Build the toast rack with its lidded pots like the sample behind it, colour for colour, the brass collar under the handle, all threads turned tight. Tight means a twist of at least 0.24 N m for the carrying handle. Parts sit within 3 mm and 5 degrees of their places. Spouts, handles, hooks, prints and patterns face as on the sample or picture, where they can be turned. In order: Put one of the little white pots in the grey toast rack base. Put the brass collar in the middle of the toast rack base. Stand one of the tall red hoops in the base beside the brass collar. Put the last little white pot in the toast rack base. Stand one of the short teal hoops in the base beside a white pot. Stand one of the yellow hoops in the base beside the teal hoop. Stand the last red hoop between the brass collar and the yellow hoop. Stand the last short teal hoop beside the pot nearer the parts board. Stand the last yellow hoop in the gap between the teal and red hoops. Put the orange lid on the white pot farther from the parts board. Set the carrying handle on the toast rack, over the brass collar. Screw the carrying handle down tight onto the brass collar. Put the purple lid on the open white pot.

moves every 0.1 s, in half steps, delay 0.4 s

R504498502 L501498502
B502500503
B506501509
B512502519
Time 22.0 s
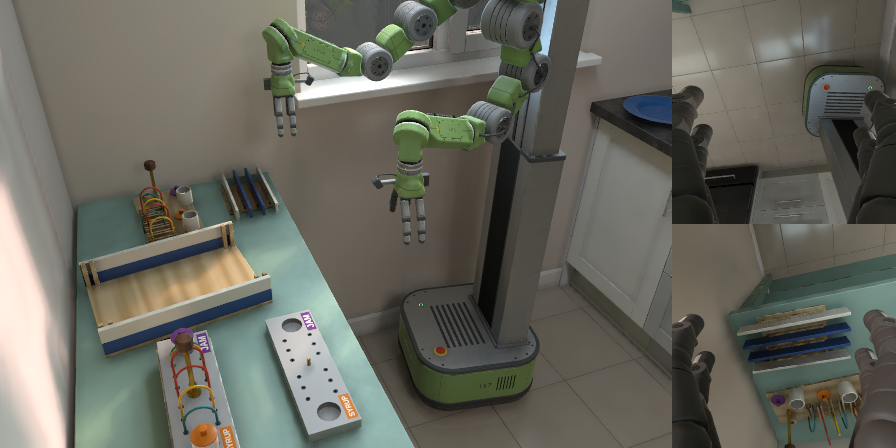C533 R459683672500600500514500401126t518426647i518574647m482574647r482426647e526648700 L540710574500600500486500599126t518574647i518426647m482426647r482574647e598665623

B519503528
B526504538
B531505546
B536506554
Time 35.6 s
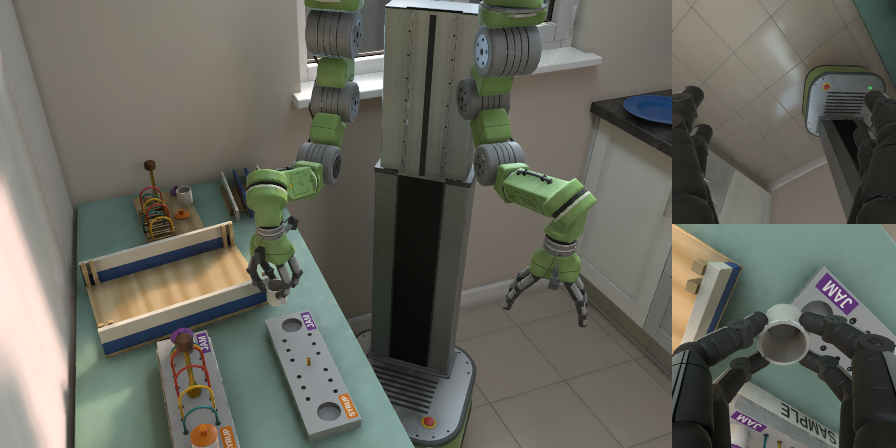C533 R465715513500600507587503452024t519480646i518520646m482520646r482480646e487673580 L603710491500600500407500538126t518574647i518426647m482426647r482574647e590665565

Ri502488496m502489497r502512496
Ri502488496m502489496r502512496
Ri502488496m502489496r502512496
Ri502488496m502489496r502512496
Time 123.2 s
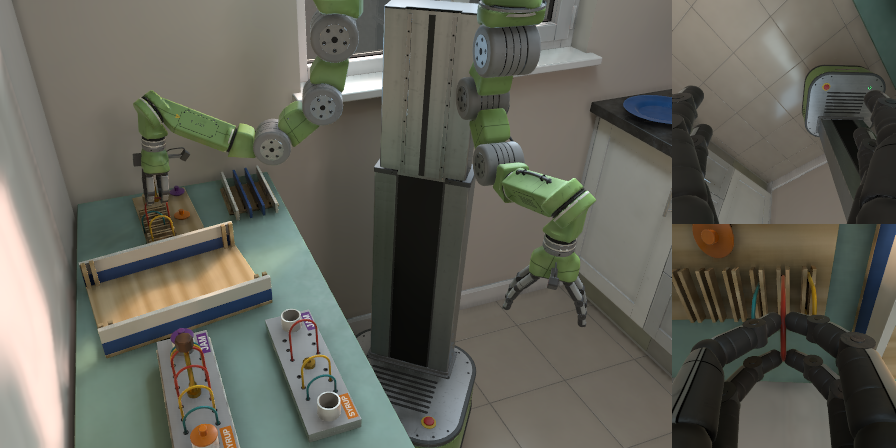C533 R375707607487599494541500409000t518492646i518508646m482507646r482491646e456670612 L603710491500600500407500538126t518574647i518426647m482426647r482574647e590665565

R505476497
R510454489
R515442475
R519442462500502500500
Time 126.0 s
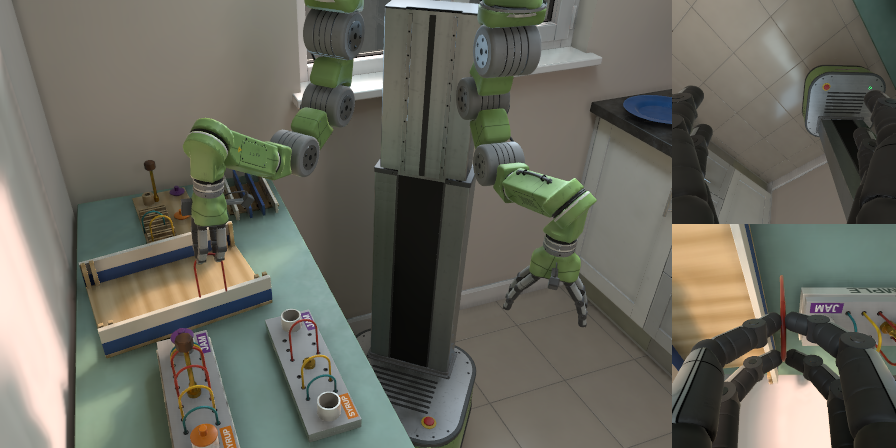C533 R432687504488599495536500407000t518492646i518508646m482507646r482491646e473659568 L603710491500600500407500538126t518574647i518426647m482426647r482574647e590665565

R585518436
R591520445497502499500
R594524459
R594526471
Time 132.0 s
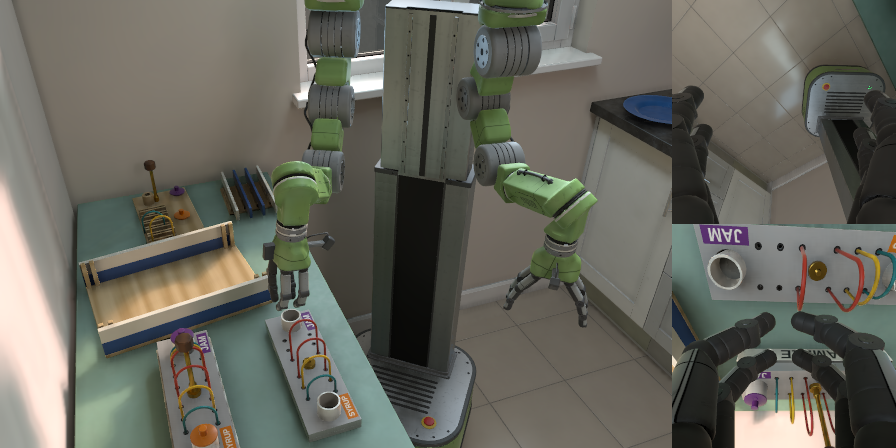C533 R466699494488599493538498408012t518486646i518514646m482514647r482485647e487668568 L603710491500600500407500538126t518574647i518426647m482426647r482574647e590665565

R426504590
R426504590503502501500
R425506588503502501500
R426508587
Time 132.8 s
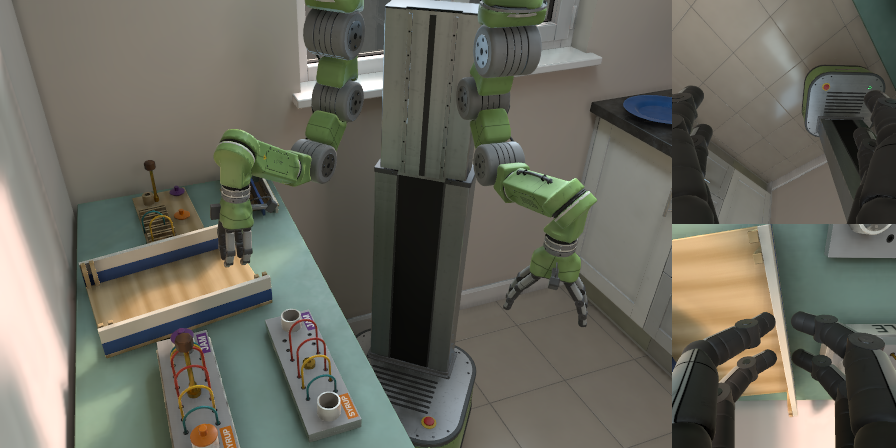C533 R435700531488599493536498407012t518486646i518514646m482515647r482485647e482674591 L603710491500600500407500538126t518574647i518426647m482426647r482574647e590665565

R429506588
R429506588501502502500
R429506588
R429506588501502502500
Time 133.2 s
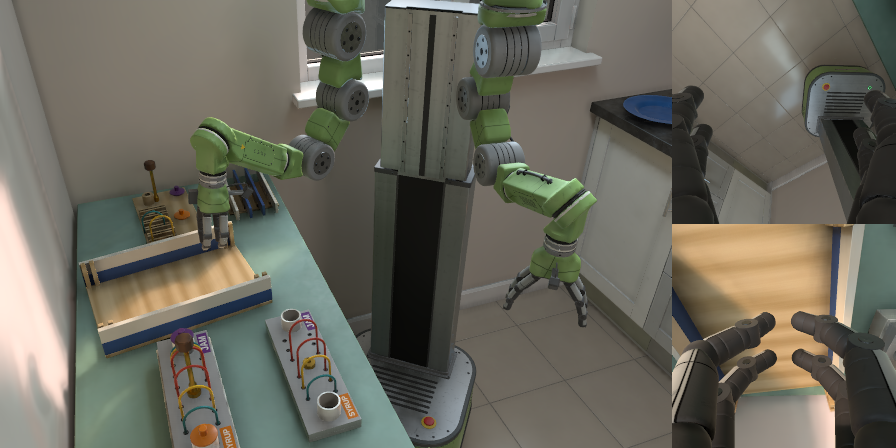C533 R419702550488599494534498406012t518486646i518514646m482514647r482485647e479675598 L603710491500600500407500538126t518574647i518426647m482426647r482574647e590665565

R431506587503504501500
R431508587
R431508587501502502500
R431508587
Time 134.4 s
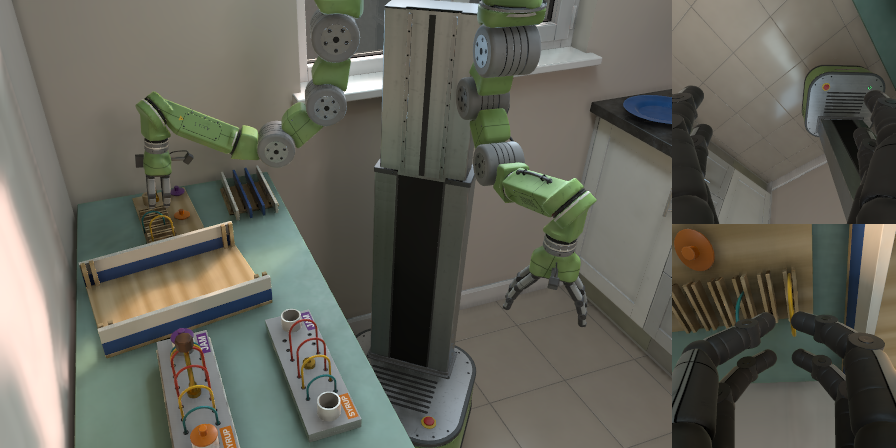C533 R375709606488599495530499405012t518486646i518514646m482515647r482485647e456671612 L603710491500600500407500538126t518574647i518426647m482426647r482574647e590665565

R501506502
hold
hold
hold
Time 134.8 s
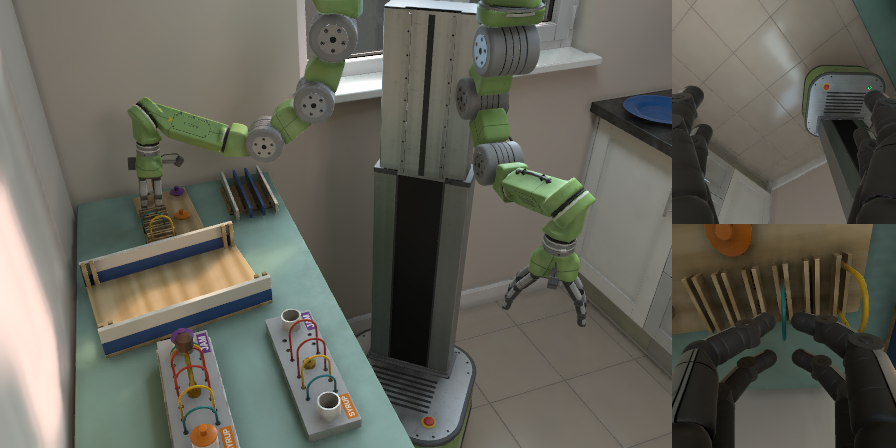C533 R368717614487599495529499404012t518486647i518514646m482515647r482485647e452670614 L603710492500600500407500538126t518574647i518426647m482426647r482574647e590665565

hold
R503498501
R504498500
hold
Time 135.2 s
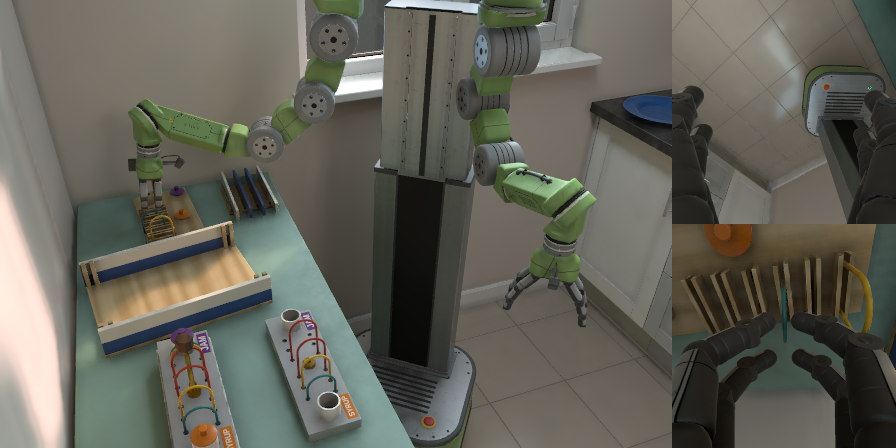C533 R368717614487599496529500404012t518486647i518514646m482515647r482485647e452670614 L603710491500600500407500538126t518574647i518426647m482426647r482574647e590665565

hold
hold
R503512501
R504528502501500502500
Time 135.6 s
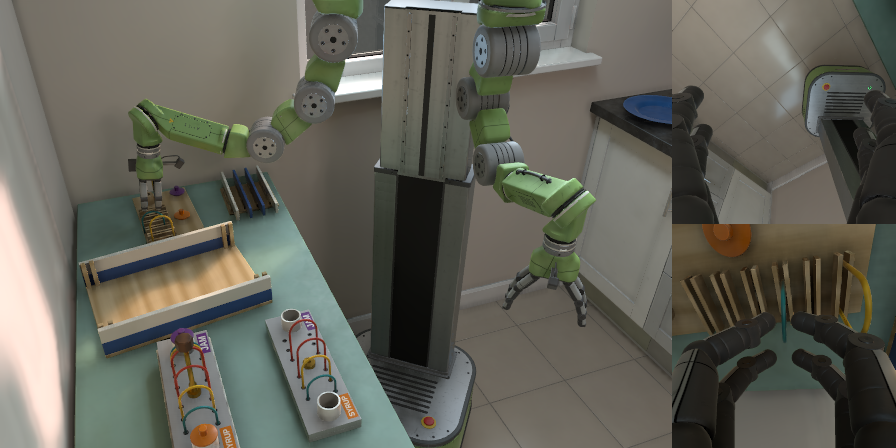C533 R369717614487599496529500404012t518486647i518514646m482515647r482485647e452670614 L603710491500600500407500538126t518574647i518426647m482426647r482574647e590665565

R504532502
R503528501
R503516501
hold
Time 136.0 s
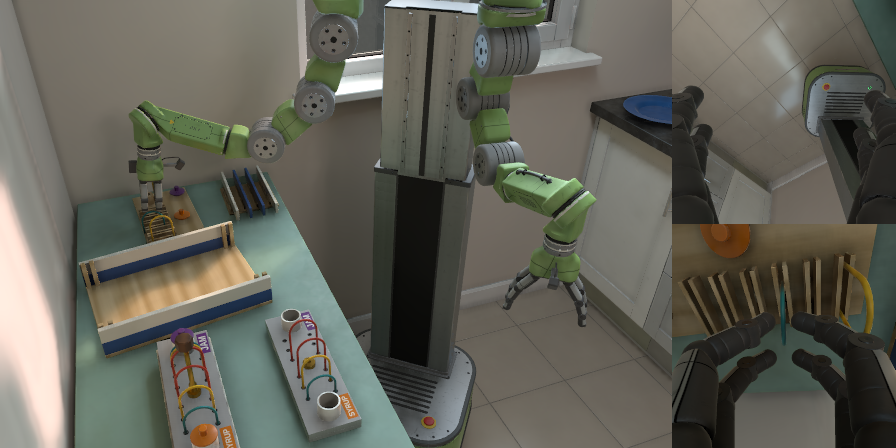C533 R369720614487599496529500404012t518486647i518514646m482514647r482485647e453671614 L603710491500600500407500538126t518574647i518426647m482426647r482574647e590665565

hold
Rt500503500i500498500m500497500r500503500
Rt500505500i500495500m500495500r500505500
Rt500505500m500495500r500505500
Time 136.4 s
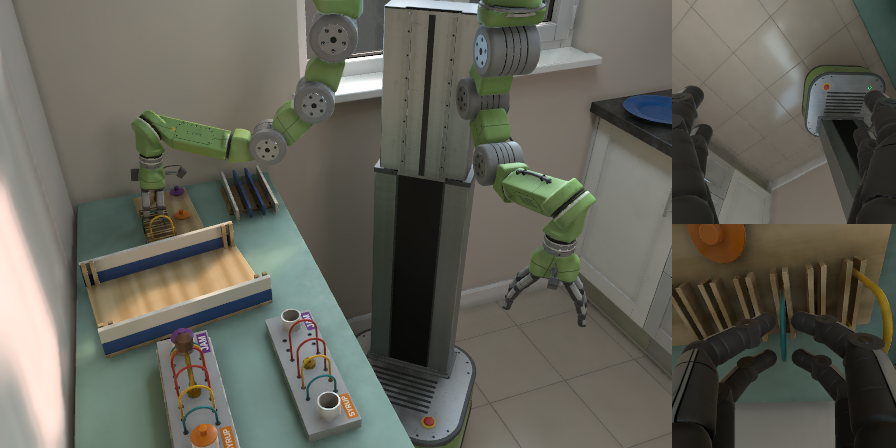C533 R369724614486599496529500404012t518486646i518514646m482514647r482485647e454672614 L603710491500600500407500538126t518574647i518426647m482426647r482574647e590665565

Rt500505500i500495500m500495500r500505500
Rt500505500i500495500m500495500r500505500
Rt500499500i500499500m500497500r500505500
Rt500503498i500495498m500495498r500504498
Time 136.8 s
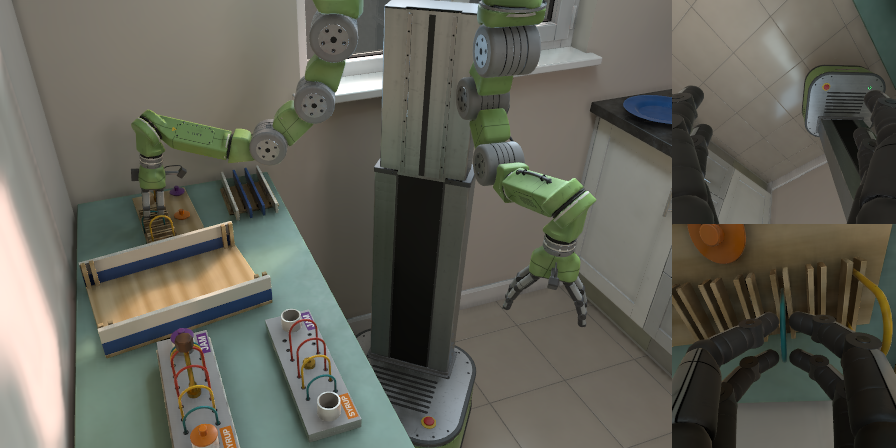C533 R369724614486599496529500404004t518490647i518510647m482511647r482489647e454672614 L603710491500600500407500538126t518574647i518426647m482426647r482574647e590665565

Rt500507496i500490495m500490495r500509495
R501496502t500508497i500489495m500489495r500510495
R501484502
R501472502t500507497
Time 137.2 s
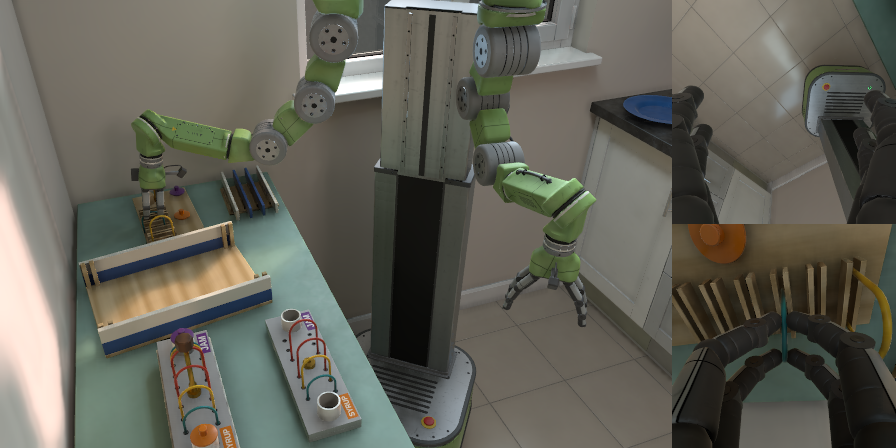C533 R369724614486599496529500404002t518491647i518509647m482509647r482491647e454672614 L603710491500600500407500538126t518574647i518426647m482426647r482574647e590665565

R503466501
R503464501
R504476502
hold
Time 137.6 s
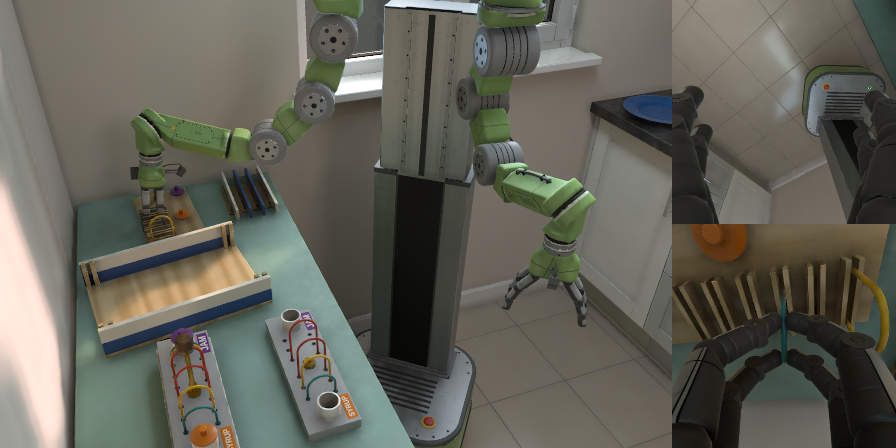C533 R369721614486599496529500404000t518492647i518508646m482508647r482492646e454671614 L603710491500600500407500538126t518574647i518426647m482426647r482574647e590665565

hold
hold
R505478497
R511454491
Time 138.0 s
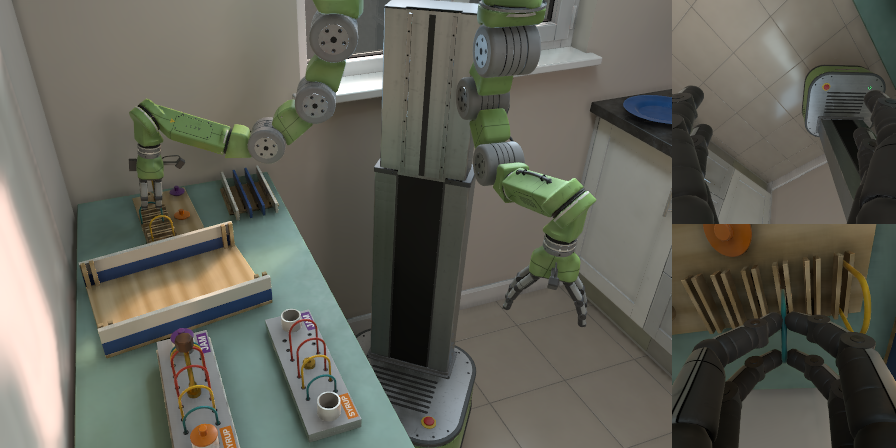C533 R369717614486599496529500404000t518492646i518508646m482508647r482492646e453670614 L603710491500600500407500538126t518574647i518426647m482426647r482574647e590665565

R525436475
R541430456497500499500
R552434440
R559442431499498498500
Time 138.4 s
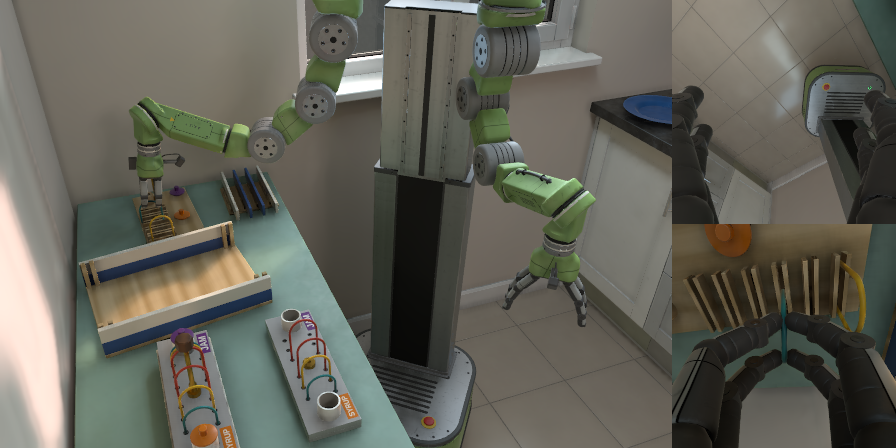C533 R370712613486599496529500404000t518492646i518508646m482508647r482492646e453670614 L603710491500600500407500538126t518574647i518426647m482426647r482574647e590665565

R565454425498498497500
R567464422
R568474419
R567480417498498497500
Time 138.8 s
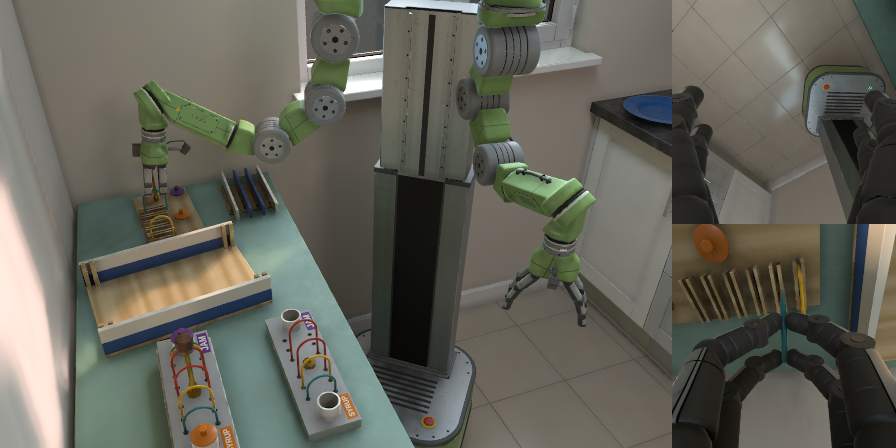C533 R379699601486599495529500404000t518492646i518508646m482508647r482492646e458669610 L603710491500600500407500538126t518574647i518426647m482426647r482574647e590665565

R568488416
R570494415
R570498415
R569500418
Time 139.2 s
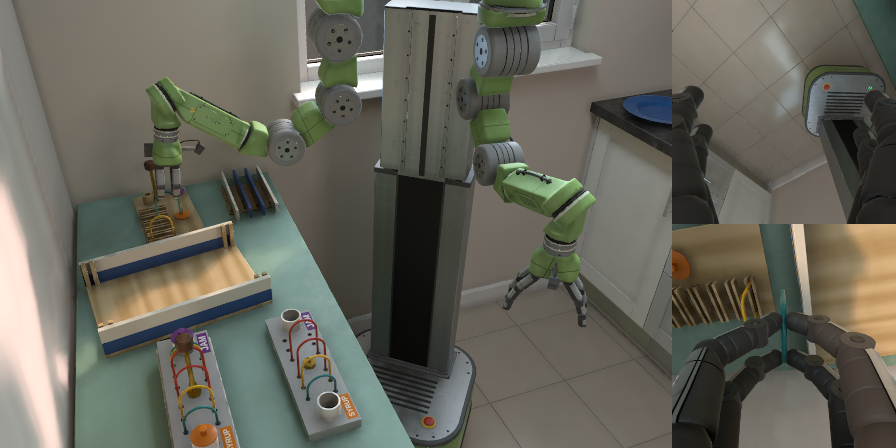C533 R393693583487599494530498405000t518492646i518508646m482508647r482492646e466668604 L603710491500600500407500538126t518574647i518426647m482426647r482574647e590665565

R570504420498498497500
R572504419
R573506420
R575506424
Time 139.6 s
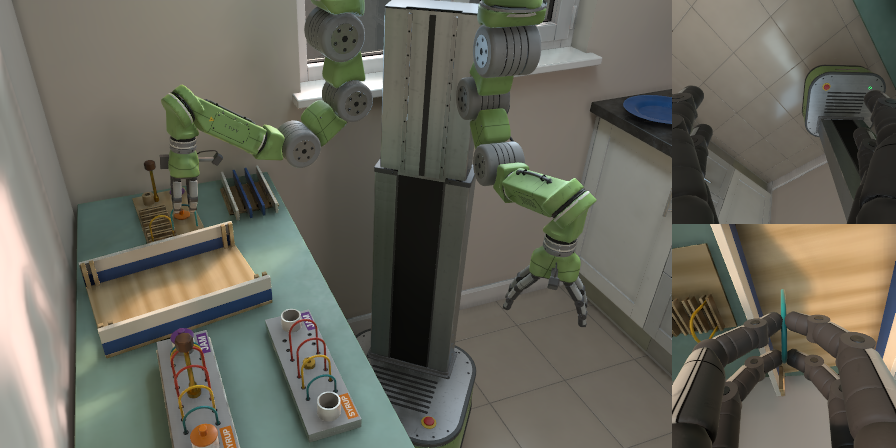C533 R407692565488599494530498405000t518492646i518508646m482508647r482492646e474667600 L603710491500600500407500538126t518574647i518426647m482426647r482574647e590665565

R575508426496498498500
R577508427
R578510429
R578512429
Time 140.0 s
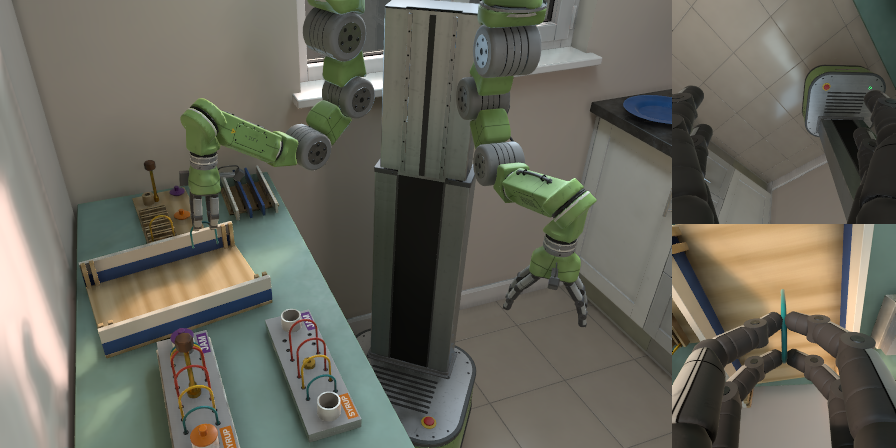C533 R423694547489599494531498405000t518492646i518508646m482508647r482492646e479668597 L603710491500600500407500538126t518574647i518426647m482426647r482574647e590665565

R579514431498500497500
R579514433
R580520435496498498500
R580524435
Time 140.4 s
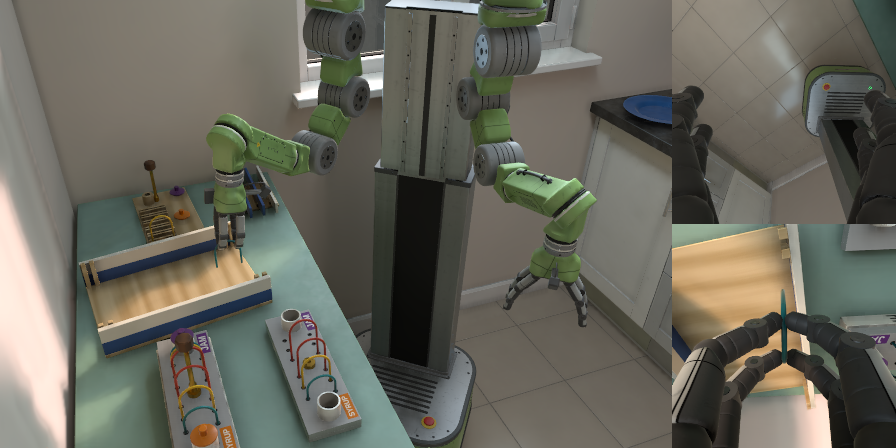C533 R439696531489599493531496405000t518492646i518508646m482508647r482492646e483670592 L603710491500600500407500538126t518574647i518426647m482426647r482574647e590665565

R579530438
R576536440
R570546446498498497500
R560552452
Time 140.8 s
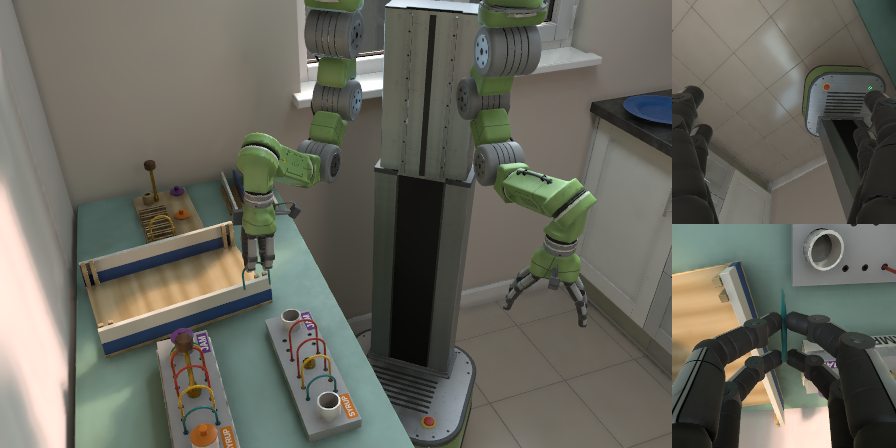C533 R456701515490599492532495405000t518492646i518508646m482508647r482492646e486674585 L603710491500600500407500538126t518574647i518426647m482426647r482574647e590665565

R540554469496500498500
R521548485
R509530495
hold
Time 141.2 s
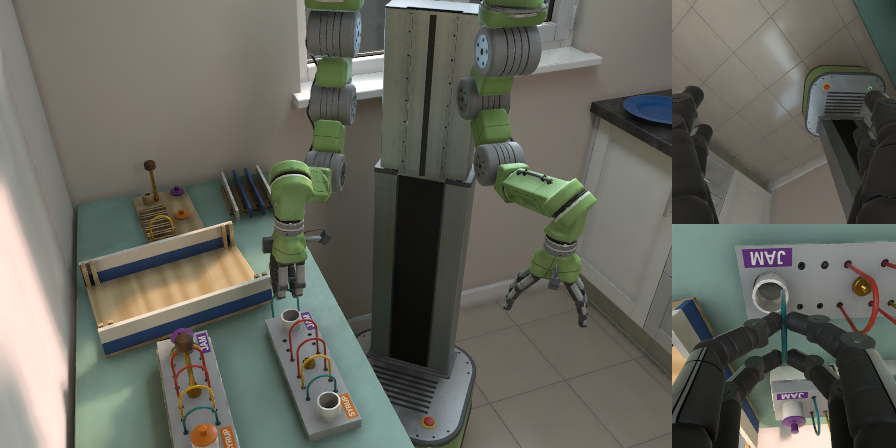C533 R471711503491599492533495406000t518492646i518508646m482508647r482492646e490676579 L603710491500600500407500538126t518574647i518426647m482426647r482574647e590665565

hold
R498498504
hold
hold
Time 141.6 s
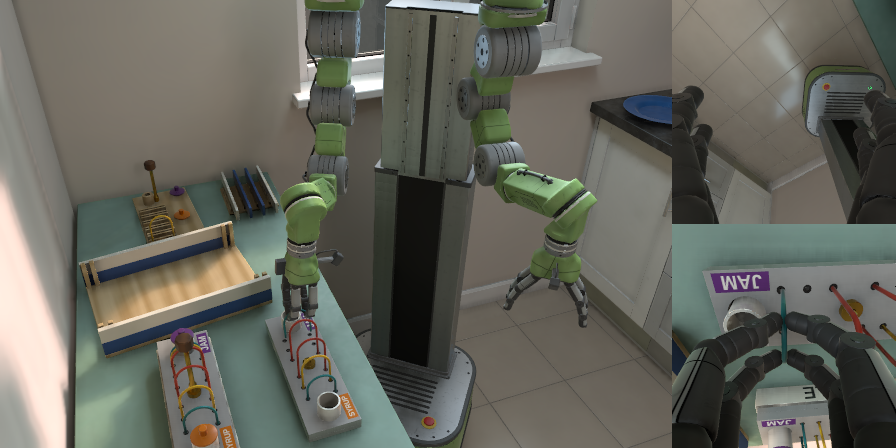C533 R474717500492599490532493406000t518492646i518508646m482508647r482492646e491678579 L603710491500600500407500538126t518574647i518426647m482426647r482574647e590665565

hold
R498498504
hold
hold
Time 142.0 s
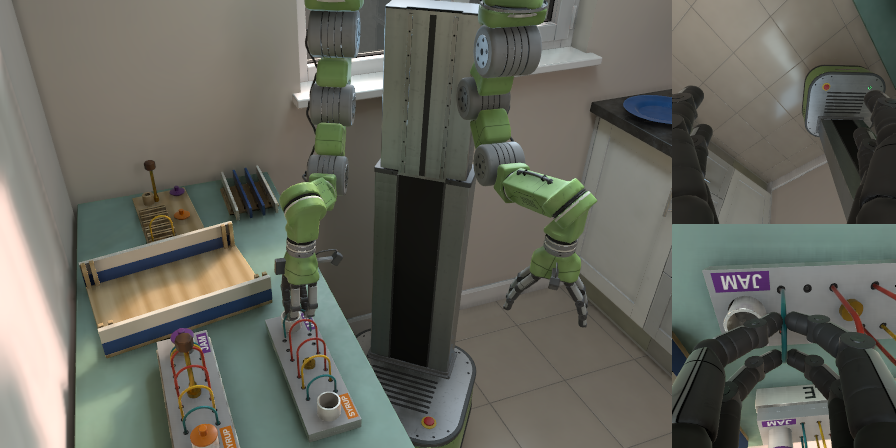C533 R474717500492599490532493406000t518492646i518508646m482508647r482492646e491678579 L603710491500600500407500538126t518574647i518426647m482426647r482574647e590665565

R499500503
hold
R499502503
R499506503501500502500
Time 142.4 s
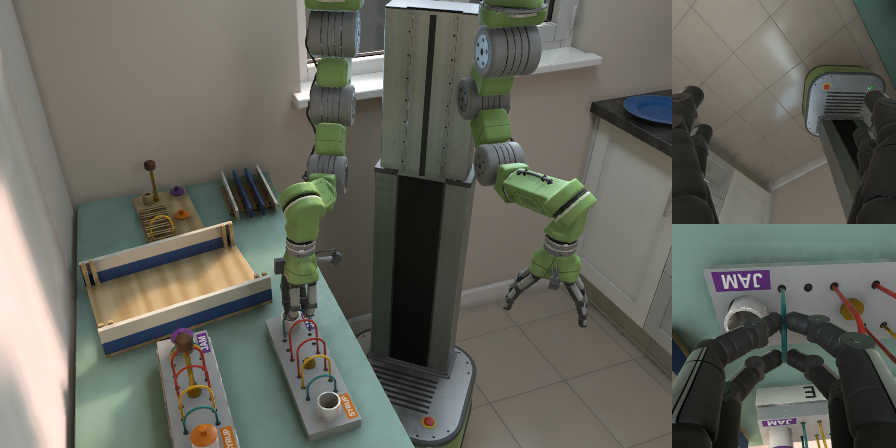C533 R474717500492599490532493406000t518492646i518508646m482508647r482492646e491678579 L603710491500600500407500538126t518574647i518426647m482426647r482574647e590665565

R499510503
R499508503
R499506503
R499506503
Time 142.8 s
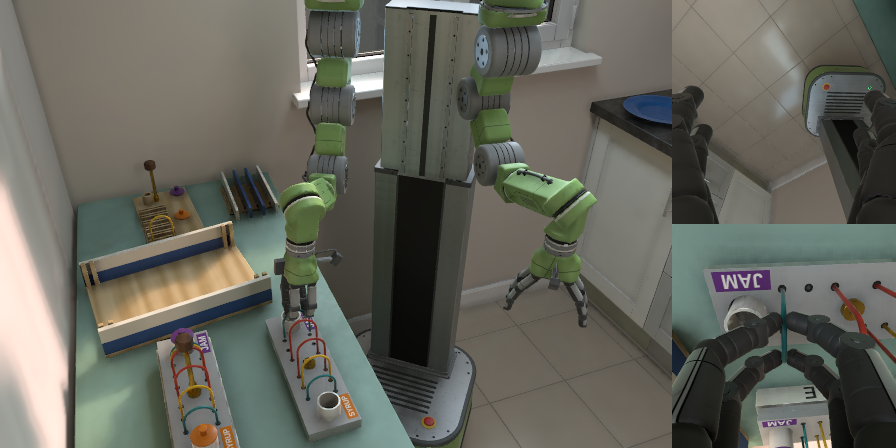C533 R474718500492599490532494406000t518492646i518508646m482508647r482492646e491678580 L603710491500600500407500538126t518574647i518426647m482426647r482574647e590665565

R499506503
hold
hold
hold
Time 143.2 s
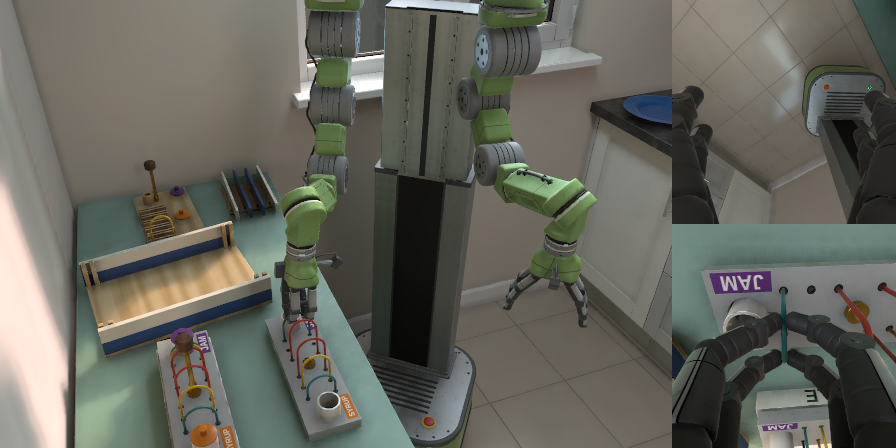C533 R474720500491599491532494406000t518492646i518508646m482508647r482492646e491678580 L603710491500600500407500538126t518574647i518426647m482426647r482574647e590665565

R499500503496500500500
R499502503490500499500
R499504503488498496500
R499506503488498496500
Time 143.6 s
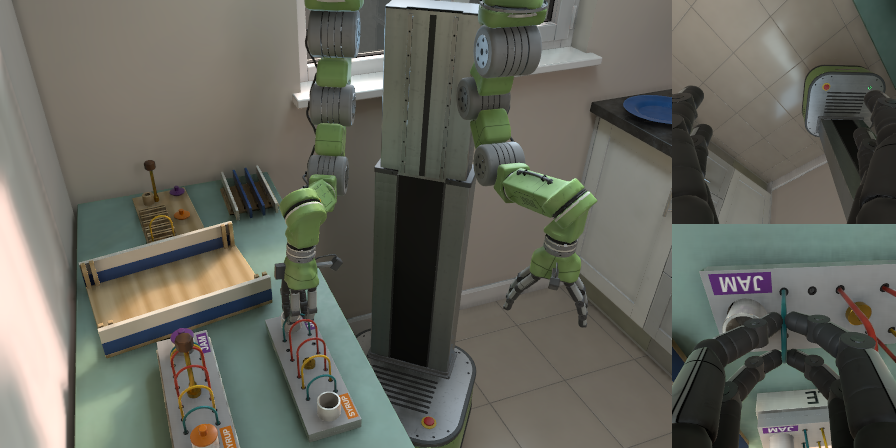C533 R474721501491599491532494406000t518492646i518508646m482508647r482492646e491678580 L603710491500600500407500538126t518574647i518426647m482426647r482574647e590665565

R500508500489498497500
R502510499t500505498i500493497m500492496r500507497
R502506499497498499500t500502499i500498499m500497499r500502499
Rt500499500i500501500m500501500r500499500
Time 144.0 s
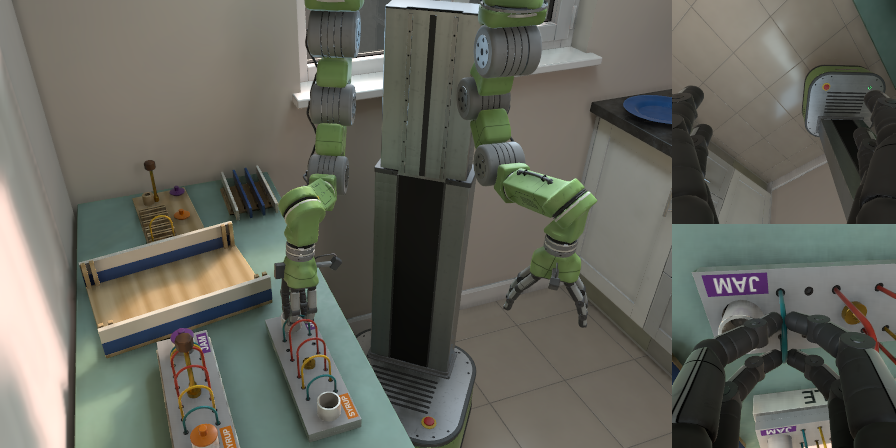C533 R474722500493598483533486407000t518492646i518508646m482508647r482492646e492680584 L603710491500600500407500538126t518574647i518426647m482426647r482574647e590665565

Rt500499500i500501500m500501500r500499500
Rt500498500i500501500m500502500r500498500
Rt500497500i500502500m500502500r500497500
Rt500495500i500504500m500505500r500496500
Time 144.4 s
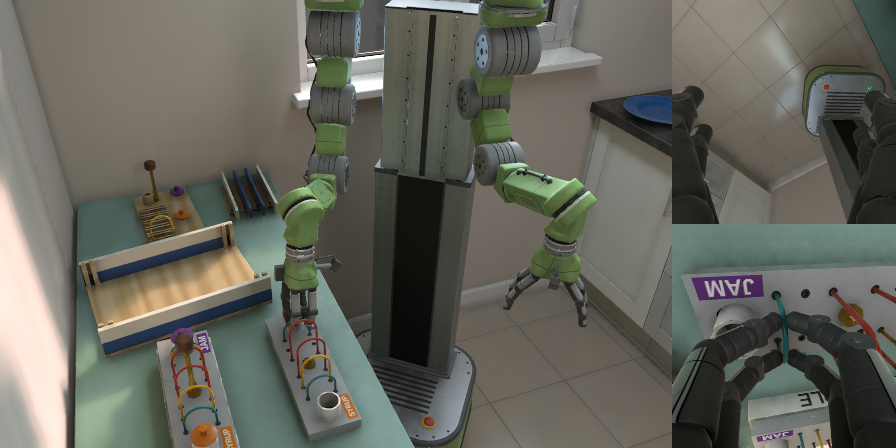C533 R474723500494598480534483408002t518492647i518510647m482509647r482491647e492681586 L603710491500600500407500538126t518574647i518426647m482426647r482574647e590665565

Rm500504500
hold
Rr500499500
Rr500499500
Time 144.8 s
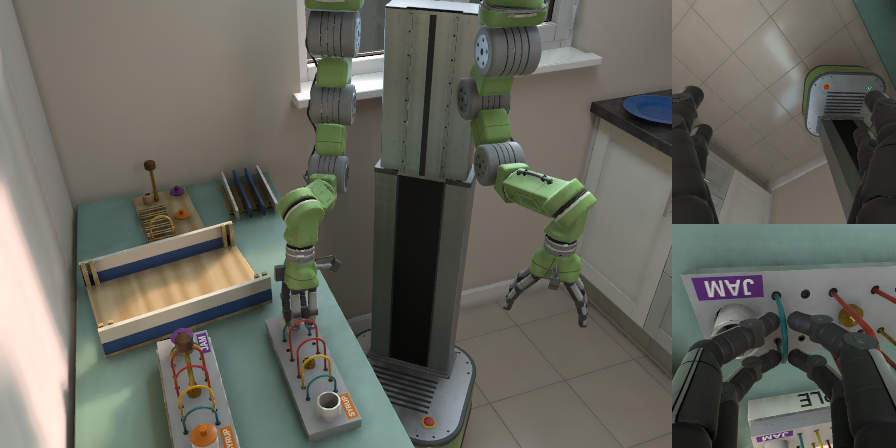C533 R474723500494598480534483408008t518488647i518512647m482512647r482488647e492681586 L603710491500600500407500538126t518574647i518426647m482426647r482574647e590665565

hold
hold
hold
hold
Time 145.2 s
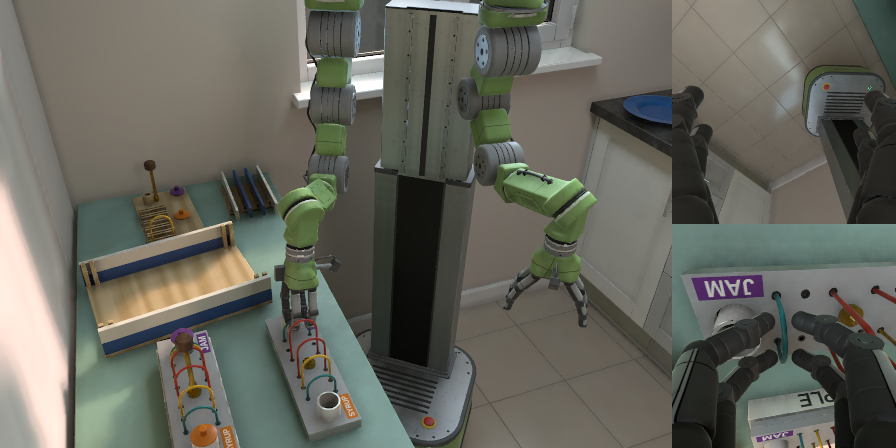C533 R474723500494598480534483408013t518486647i518514647m482515647r482486647e492681586 L603710491500600500407500538126t518574647i518426647m482426647r482574647e590665565

R499486505
R497472507
R494462509
R489458513
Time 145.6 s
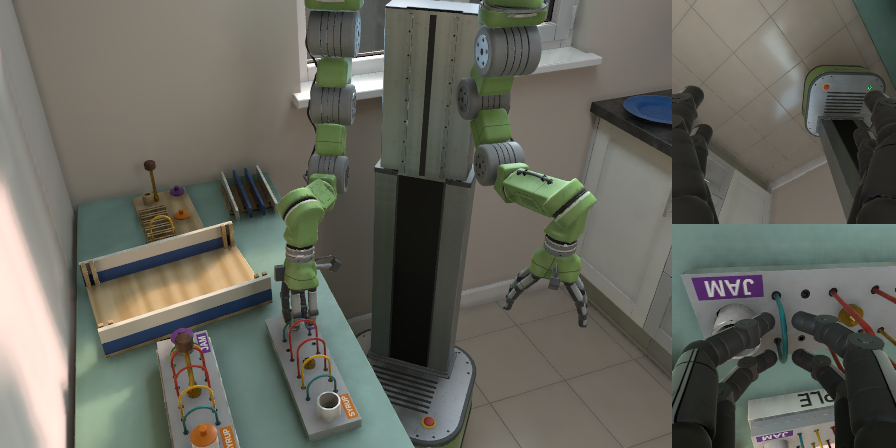C533 R474723500494598480534483408013t518486647i518514647m482515647r482486647e492681586 L603710491500600500407500538126t518574647i518426647m482426647r482574647e590665565

R472456527
R452460544503500498500
R434466557506500499500
R421476567506498499500
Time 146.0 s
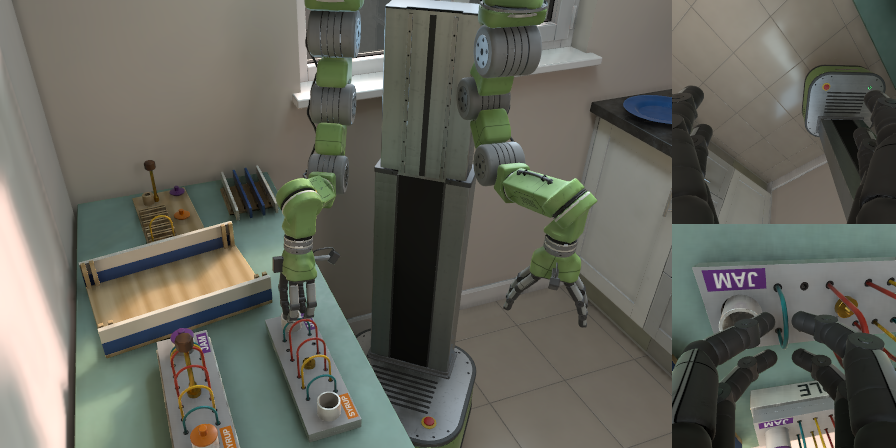C533 R473716501494598480534483408013t518486647i518514647m482515647r482486647e491680585 L603710491500600500407500538126t518574647i518426647m482426647r482574647e590665565

R417484572504498500500
R416488574504498500500
R418492573506500499500
R416492574506500499500
